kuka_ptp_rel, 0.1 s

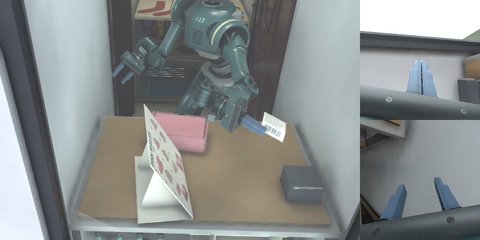R joints 31 -5 -44 109 -15 -103 -49, 499 0 938, 72 -3 -69, 69 -2 72, 50. L joints 48 67 -13 61 -26 -98 -28, 311 820 1141, -47 86 -19, -1 -22 -98, 0. Torso joints 372. Base. Camera 916 1494 1769, -37 -74 -57, -91 42 4

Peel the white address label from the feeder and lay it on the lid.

R: PTP_REL {A1 -0.01, A2 0.01, A3 -0.01, A4 0.06, A5 -0.01, A6 -0.03, A7 0.00}
L: PTP_REL {A1 1.54, A2 -1.42, A3 -0.44, A4 2.13, A5 1.02, A6 -0.09, A7 -2.73}
